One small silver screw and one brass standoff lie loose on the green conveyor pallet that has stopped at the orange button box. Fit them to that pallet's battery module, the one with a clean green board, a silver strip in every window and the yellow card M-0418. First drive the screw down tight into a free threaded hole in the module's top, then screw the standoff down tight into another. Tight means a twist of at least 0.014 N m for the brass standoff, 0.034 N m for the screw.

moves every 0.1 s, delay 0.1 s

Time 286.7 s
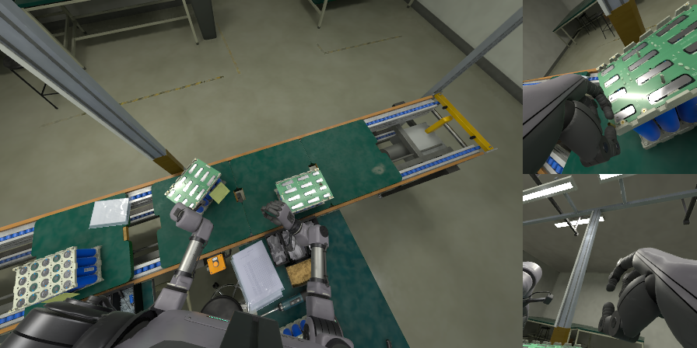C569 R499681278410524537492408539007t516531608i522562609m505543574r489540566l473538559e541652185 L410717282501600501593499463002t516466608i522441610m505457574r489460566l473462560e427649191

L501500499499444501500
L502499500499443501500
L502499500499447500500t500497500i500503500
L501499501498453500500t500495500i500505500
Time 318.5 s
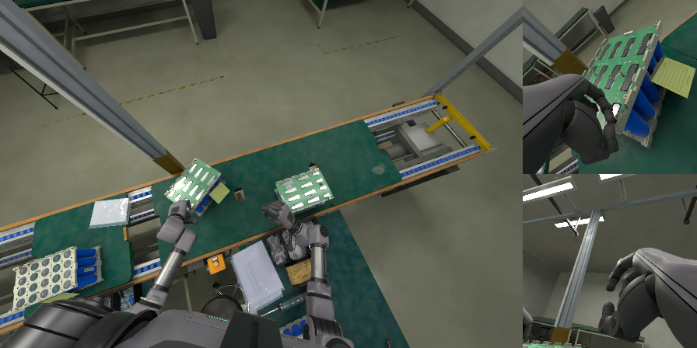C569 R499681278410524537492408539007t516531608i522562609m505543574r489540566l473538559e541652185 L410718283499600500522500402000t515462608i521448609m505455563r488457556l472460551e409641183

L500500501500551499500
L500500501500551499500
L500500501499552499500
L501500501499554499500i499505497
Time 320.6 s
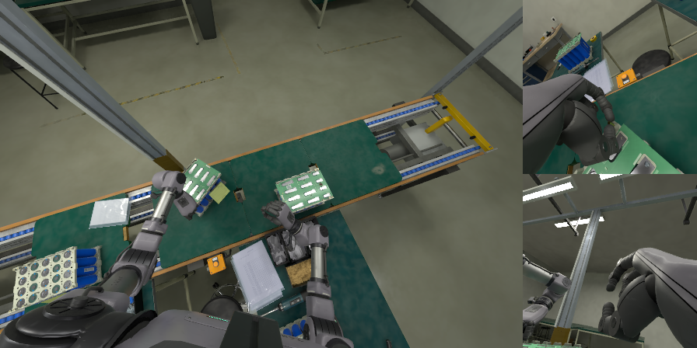C569 R499681278410524537492408539007t516531608i522562609m505543574r489540566l473538559e541652185 L412718283500600500444500583000t515464608i522444610m505455563r488457556l472460551e406645230

Lm500500506r500502506l501502505
L500500500500492500500i500499500m500500506r500503507l501502506
L500500501500477500500m500500506r500501505l500501505
L499500501500463500500m500501505r500500504l500500504
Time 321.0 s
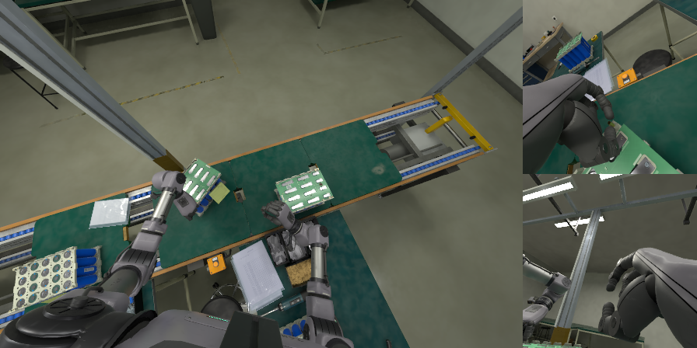C569 R499681278410524537492408539007t516531608i522562609m505543574r489540566l473538559e541652185 L412718283500600500440500580003t515466608i522441610m505455568r489460561l473462555e405645230

L498500501500452500500m500501504
L499500501500446500500r500500502
L498500501501443499500
L499499501501444499500m500500501
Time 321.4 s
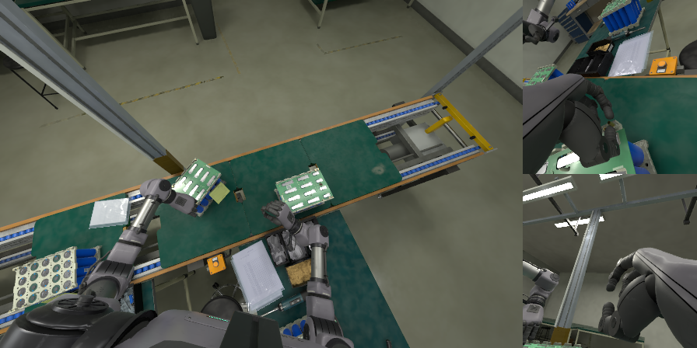C569 R499681278410524537492408539007t516531608i522562609m505543574r489540566l473538559e541652185 L411718283499600499405499530003t515466608i522441610m505457573r489460565l473462559e392639220

L498499500501444499500
L499500500501444499500
L498500499501445500500
L499500499501446500500
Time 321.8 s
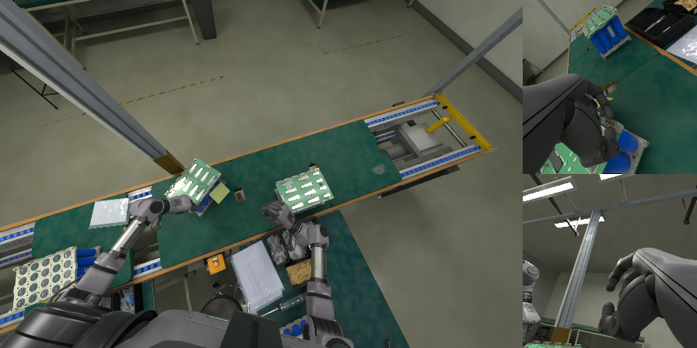C569 R499681278410524537492408539007t516531608i522562609m505543574r489540566l473538559e541652185 L410718284499600499411499454003t515466608i522441610m505457574r489460566l473462559e382631204

L500500500502448500500
L500500500502449500500
L500499499502448501500
L500500498501449501500
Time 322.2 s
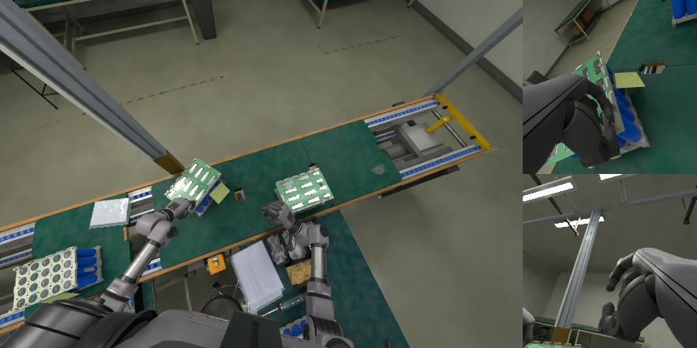C569 R499681278410524537492408539007t516531608i522562609m505543574r489540566l473538559e541652185 L410718283501600499467499406003t515466608i522441610m505457574r489460566l473462559e393635188

L500500499501448501500
L500500499501445501500
L500500499500444501500
L501500499500443501500
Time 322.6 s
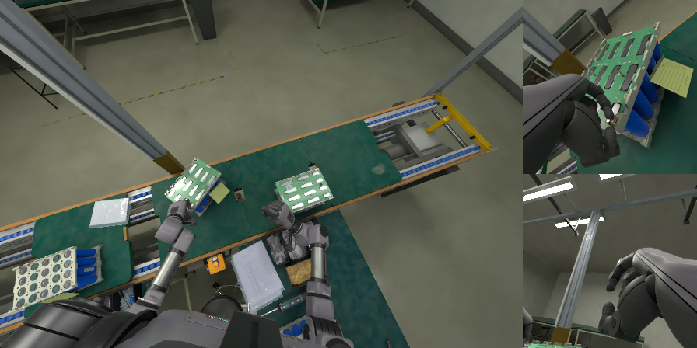C569 R499681278410524537492408539007t516531608i522562609m505543574r489540566l473538559e541652185 L410718283501600500539499408003t515466608i522441610m505457574r489460566l473462559e413643183

L501499500500444502500
L501500499500444502500
L501500499500443501500
L502500499499443501500
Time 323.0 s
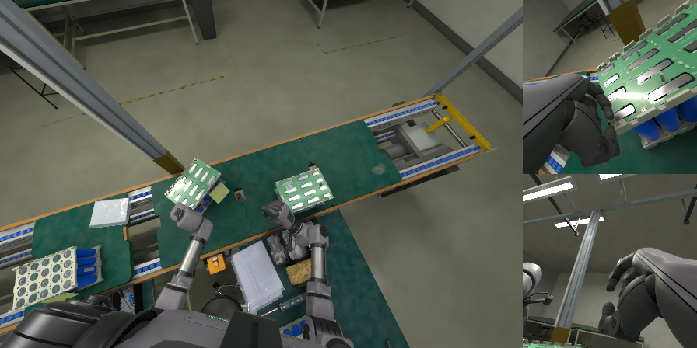C569 R499681278410524537492408539007t516531608i522562609m505543574r489540566l473538559e541652185 L410718282501600501593500463003t515466608i522441610m505457574r489460566l473462559e429649193

L502499500499444500500
L502499500499444500500t501499500i500502500
L502499500499450501500t500495500i499505500
L502499500498458501500
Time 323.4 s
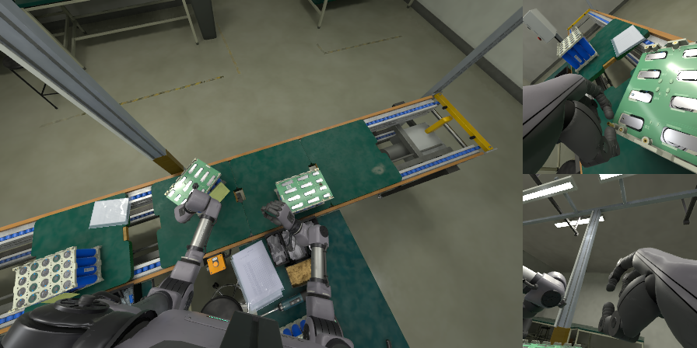C569 R499681278410524537492408539007t516531608i522562609m505543574r489540566l473538559e541652185 L410718282501600502592499540003t515466608i522441610m505457574r489460566l473462559e434653211

L501499500498474500500i500505500
Lt500502500i499505499
Lt501500499i500502498
Lt501496498i500503498m500500498r500500498l500500498
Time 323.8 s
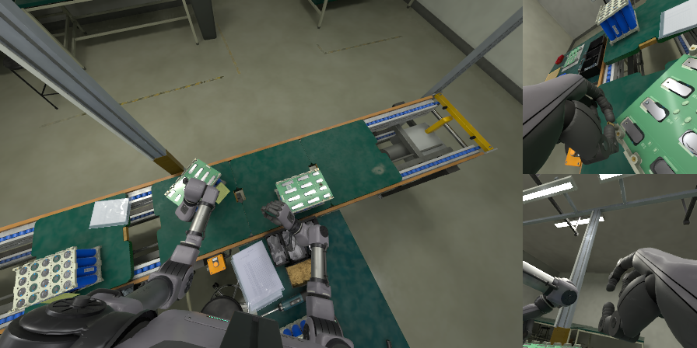C569 R499681278410524537492408539007t516531608i522562609m505543574r489540566l473538559e541652185 L411718282500600500569500572000t515464609i521447610m505457574r489460566l473462559e433653221

Lt501495498i500502498m500500497r500500497
Lm500500497l500500497
L500499500500502500500t501495498i500503498m500500497r500500497
L499500500500515500500m500500497r500500497l500500498
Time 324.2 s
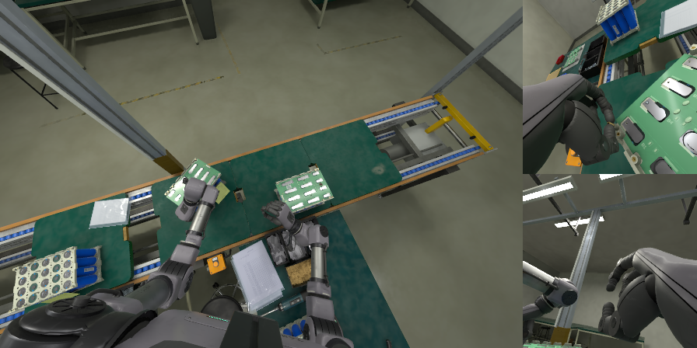C569 R499681278410524537492408539007t516531608i522562609m505543574r489540566l473538559e541652185 L411718282500600500569500572000t515463608i521447609m505456572r489460563l473462557e432652221

L499500500500531500500m500500497l500500498
L499500499500545500500i500504498m500500497r500500497l500500498
L498500500501552500500t501495498m500500497l500499498
L498500500501556500500i500505498m500500497r500499497l500499498
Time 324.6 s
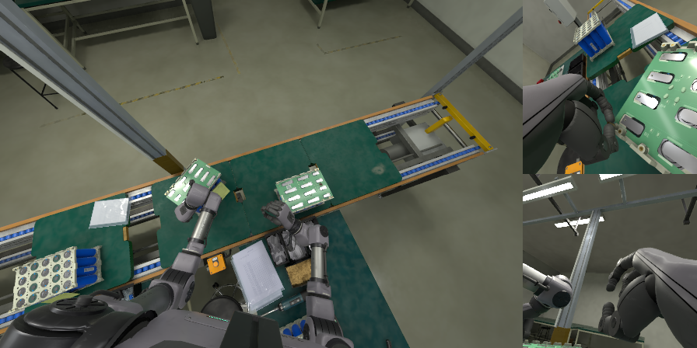C569 R499681278410524537492408539007t516531608i522562609m505543574r489540566l473538559e541652185 L411718282500600499591500542000t515462608i521447609m505456568r489460560l473462554e434653213

L498500500501556500500t501494497m500500497l500499498
L498500501501556500500i500505497r500499498l500499498
L498500501501557500500t502493497i500506497m500499498r500499499
L499499501501557500500r500499499l500499499
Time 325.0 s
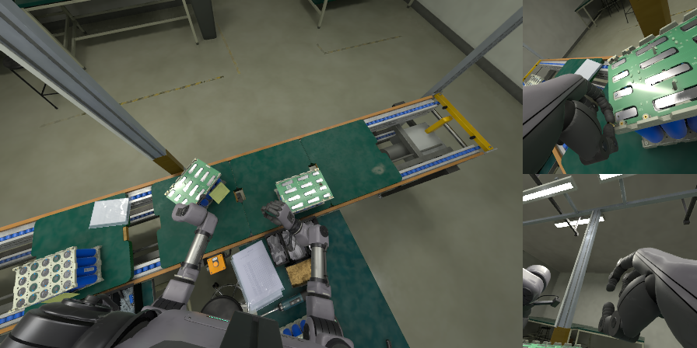C569 R499681278410524537492408539007t516531608i522562609m505543574r489540566l473538559e541652185 L410718282500600499594500465000t514462608i521448609m505456564r488459557l472461552e430650194

L499499501501557500500
L499500502500556499500
L499500502500556499500
L500500502501554499500
